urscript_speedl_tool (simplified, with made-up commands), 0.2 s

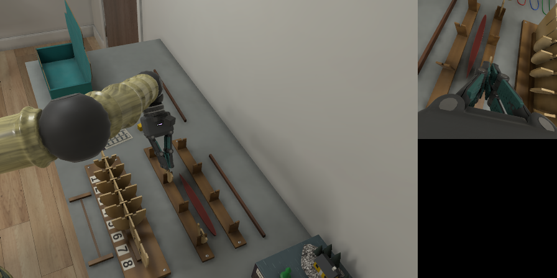R -60 860 785, 27 79 -55, -90 0 -44, 3. Camera 948, 5 69 72, 100 -8 0

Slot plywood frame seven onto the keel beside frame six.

speedl(in_tool([0.084, 0.001, -0.110, 0.00, 0.00, 0.00]), a=5)
rq_move(255)
